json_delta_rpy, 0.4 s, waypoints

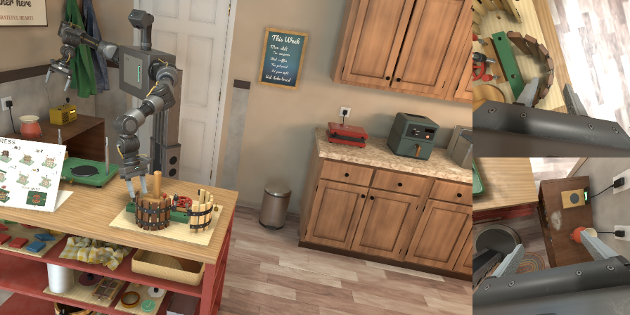R 446 -340 387, 33 -7 -94, 61 -75 27, 110. L 488 726 175, -5 37 -93, 99 13 0, 50. Base. Camera 1130 1862 908, -67 -63 -38, -72 68 13

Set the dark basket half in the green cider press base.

{"right": {"position": {"x": 0.1, "y": 0.0, "z": 0.0}}, "left": {"position": {"x": -4.0, "y": 19.5, "z": -58.3}, "rotation": {"roll": -0.1, "pitch": 0.5, "yaw": 0.5}}}
